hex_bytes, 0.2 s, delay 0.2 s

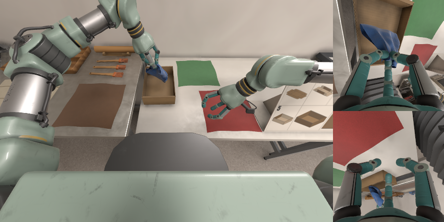R 192 412 274, -42 91 7, -80 -33 -49, 40, tips 0 -28 147, 25 14 147, -24 14 147. L -60 339 493, 33 94 7, 69 -29 66, 3, tips 0 10 146, 9 -2 145, -7 -5 147. Base. Head 0 57. Camera 1312, 0 84 54, 100 0 0

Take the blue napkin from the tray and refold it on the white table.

800800800800800800B6B8008008008008008008008008006E37AB7DB818817803FFF800800800800800800800800800800800800800800
